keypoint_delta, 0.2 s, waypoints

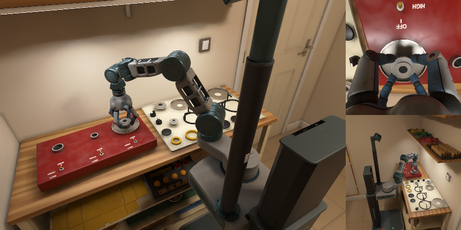R -262 613 839, 0 100 0, -95 0 31, 56, tips 0 -38 156, 37 0 156, 0 36 156, -37 0 156. Base. Camera 711, -2 57 82, 100 3 0

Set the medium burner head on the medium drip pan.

R500506500486500504514500495t500537481i445500459m500445458r556500459 B500500500
